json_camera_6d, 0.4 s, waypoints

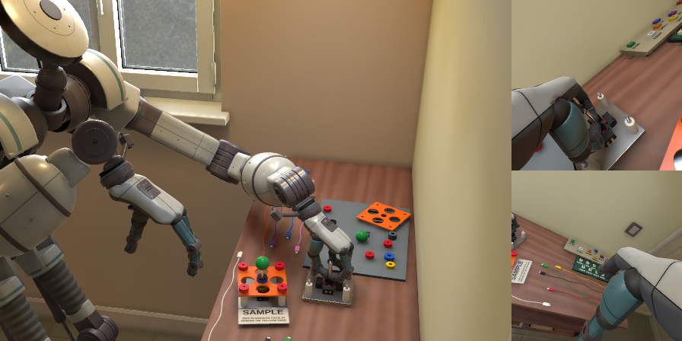R -179 160 1322, -1 89 45, 92 19 -35, 119, tips 21 -14 152, 30 130 154, 6 130 155. L 191 274 1739, 2 94 35, -87 -15 47, 0, tips 25 -45 132, 28 -69 135, 9 -55 79. Base. Camera 1059, 1 -89 -45
{"right": {"position": [-0.179, 0.160, 1.322], "rotation": [0.400, -0.409, 0.821, 0.917, 0.186, -0.354], "gripper": 0.119, "thumb": [0.021, -0.014, 0.152], "index": [0.030, 0.130, 0.154], "middle": [0.006, 0.130, 0.155]}, "left": {"position": [0.191, 0.274, 1.739], "rotation": [-0.493, 0.310, -0.813, -0.870, -0.154, 0.469], "gripper": 0.000, "thumb": [0.025, -0.045, 0.132], "index": [0.028, -0.069, 0.135], "middle": [0.009, -0.055, 0.079]}, "base": [0.000, 0.000, 0.000]}

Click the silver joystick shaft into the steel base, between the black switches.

{"right": {"position": [-0.177, 0.161, 1.322], "rotation": [0.400, -0.409, 0.821, 0.917, 0.187, -0.353], "gripper": 0.119, "thumb": [0.021, -0.014, 0.152], "index": [0.030, 0.130, 0.154], "middle": [0.006, 0.130, 0.155]}, "left": {"position": [0.193, 0.277, 1.740], "rotation": [-0.494, 0.309, -0.813, -0.869, -0.152, 0.470], "gripper": 0.001, "thumb": [0.027, -0.066, 0.122], "index": [0.032, -0.049, 0.122], "middle": [0.009, -0.055, 0.079]}, "base": [0.000, 0.000, 0.000]}
